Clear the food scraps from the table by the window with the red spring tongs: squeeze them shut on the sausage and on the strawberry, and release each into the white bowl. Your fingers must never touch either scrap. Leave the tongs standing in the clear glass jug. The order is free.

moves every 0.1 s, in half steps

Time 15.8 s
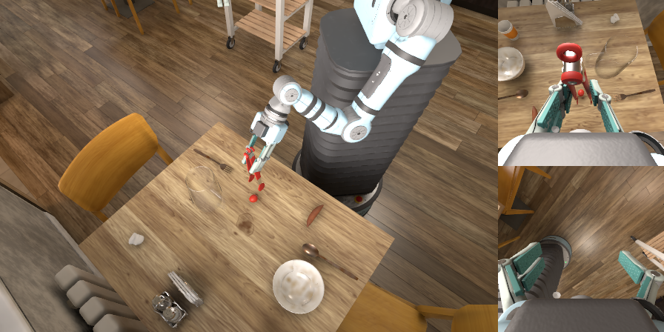C559 R453666552500600500492500600120e509628539 L481685366457580458430500572030e555674389

hold
hold
L501502490499500502500
L500510479497500503500
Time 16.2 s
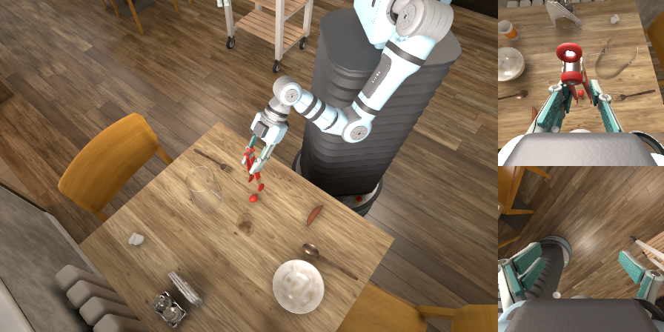C559 R453666552500600500492500600120e509628539 L481685365456579457430500571030e555674389

L500524476495500506500
L501534477493500508500
L500536487493500505500
L500532497
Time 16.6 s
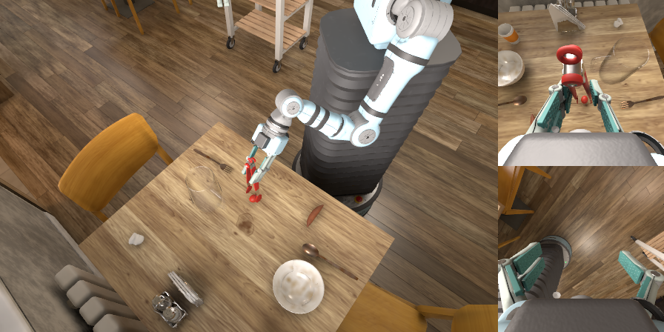C559 R453666552500600500492500600120e509628539 L481692360453576454430500571030e561676387

L500526503499500502500
L502516501
L502508501
hold
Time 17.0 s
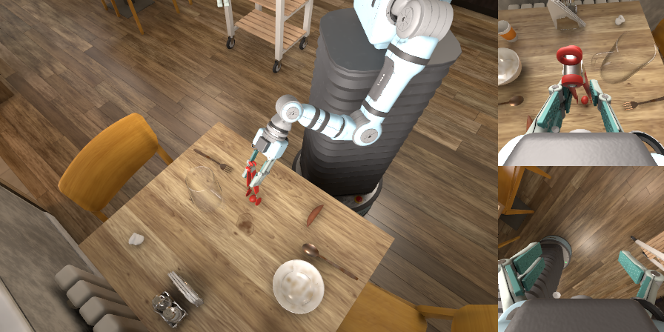C559 R453666552500600500492500600120e509628539 L481696361453575454430500571030e563677388

hold
hold
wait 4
L502498501500500500490
hold
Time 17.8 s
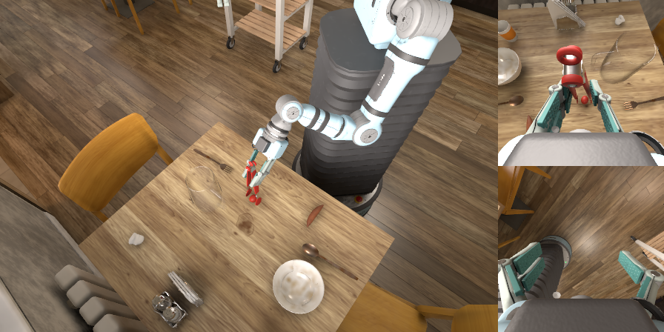C559 R453666552500600500492500600120e509628539 L481696361453575454430500571030e563677388

hold
hold
hold
L501498498500500500495
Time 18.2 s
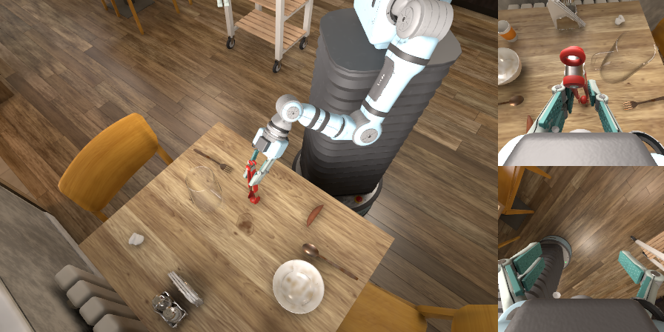C559 R453666552500600500492500600120e509628539 L481696361453575454430500571023e563677388

L501492496
L502480491500496500500
L503468479500494500500
L503462460500492500500
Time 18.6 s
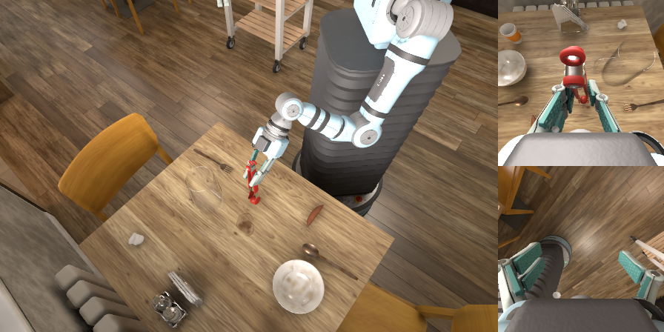C559 R453666552500600500492500600120e509628539 L481692358454576453428500570023e561675385

L503466453500492500500
L504476459500492500500
L504486474
L502494489497498500500
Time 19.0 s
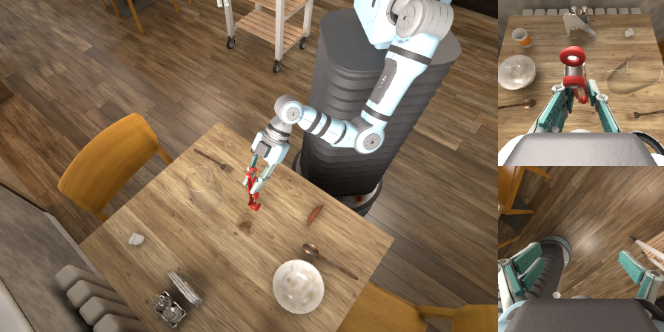C559 R453666552500600500492500600120e509628539 L482687350457576451425500566023e560671377

hold
hold
hold
hold
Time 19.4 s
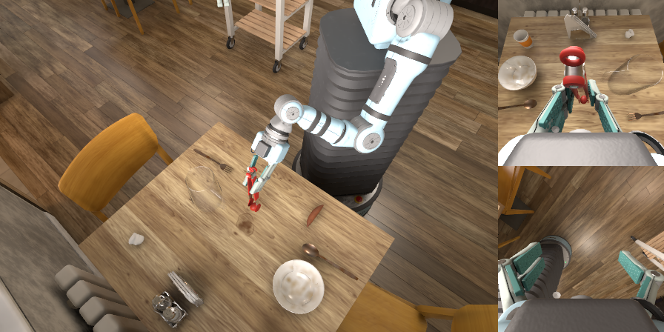C559 R453666552500600500492500600120e509628539 L482687350457575450425500566023e560671378

hold
L502500501
L502500501
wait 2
L504478495502496501500
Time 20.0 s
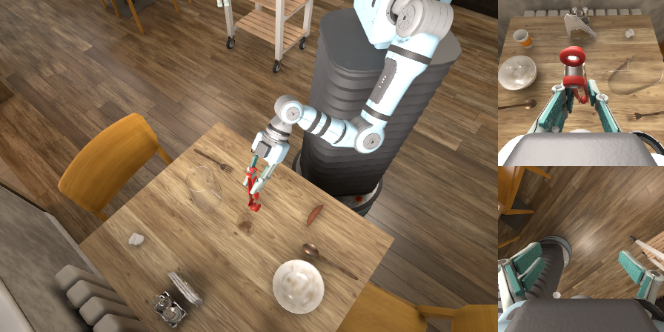C559 R453666552500600500492500600120e509628539 L482687350457575450425500566023e560671378

L509456484502494501500
L521444460500490500500
L533442436500486500500
L545456417500484500500
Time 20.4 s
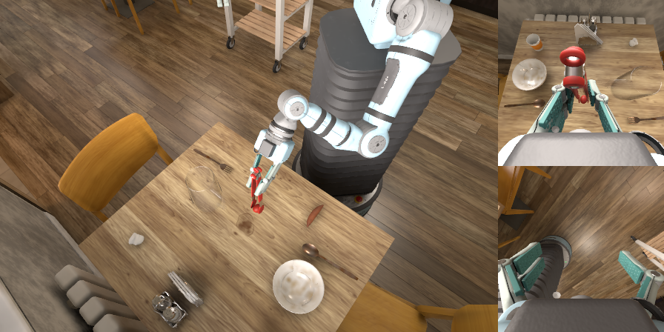C559 R453666552500600500492500600120e509628539 L486676342460576448420499561023e560664368

L549470405498482499500
L552482402498482499500
L552488402500482500500
L553496404500484500500
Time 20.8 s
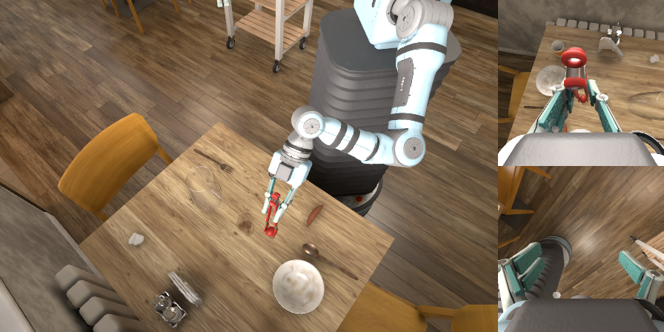C559 R453666552500600500492500600120e509628539 L497672320467576444413499550023e572648350

L552500408498484499500
L554506406500484497500
L552516408500484497500
L550530411498484499500
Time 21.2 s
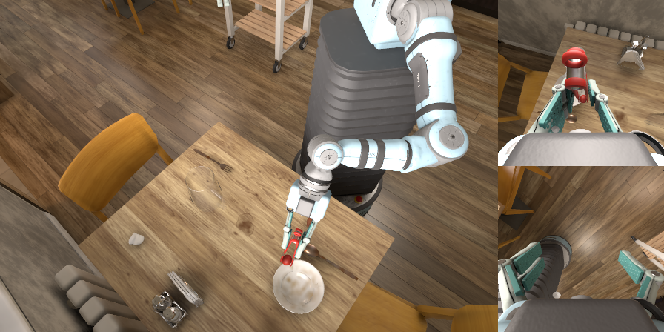C559 R453666552500600500492500600120e509628539 L508674300474577441408499539023e582632341

L544542421498484499500
L532552444498486499500
L520558467498488499500
L510550485498492499500
